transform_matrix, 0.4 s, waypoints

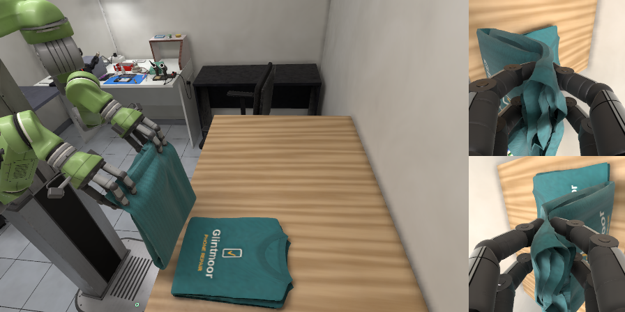R 469 -166 346, 70 1 -71, -71 -2 -70, 1, tips 18 -7 147, 18 10 148, -18 13 148, -18 -7 147. L 461 35 345, 70 1 -72, 72 2 70, 2, tips 18 4 147, 18 -14 147, -18 -12 147, -18 6 147. Base. Camera 854 -504 809, -22 74 -64, 97 23 -7
right matrix: 0.019 -0.713 0.701 0.469 -1.000 -0.016 0.011 -0.166 0.004 -0.701 -0.714 0.346; gripper: 0.001; thumb: 0.018 -0.007 0.147; index: 0.018 0.010 0.148; middle: -0.018 0.013 0.148; ring: -0.018 -0.007 0.147
left matrix: -0.019 0.718 0.696 0.461 1.000 0.017 0.009 0.035 -0.005 0.696 -0.718 0.345; gripper: 0.002; thumb: 0.018 0.004 0.147; index: 0.018 -0.014 0.147; middle: -0.018 -0.012 0.147; ring: -0.018 0.006 0.147
base: 0.000 0.000 0.000

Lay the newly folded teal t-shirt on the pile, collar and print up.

right matrix: 0.091 -0.780 0.620 0.471 -0.996 -0.071 0.057 -0.220 -0.001 -0.622 -0.783 0.337; gripper: 0.000; thumb: 0.018 0.025 0.126; index: 0.018 -0.037 0.113; middle: -0.018 -0.034 0.114; ring: -0.018 0.038 0.113
left matrix: -0.089 0.779 0.620 0.447 0.996 0.069 0.055 -0.020 0.000 0.623 -0.782 0.336; gripper: 0.000; thumb: 0.018 -0.029 0.125; index: 0.018 0.030 0.117; middle: -0.018 0.031 0.116; ring: -0.018 -0.036 0.114
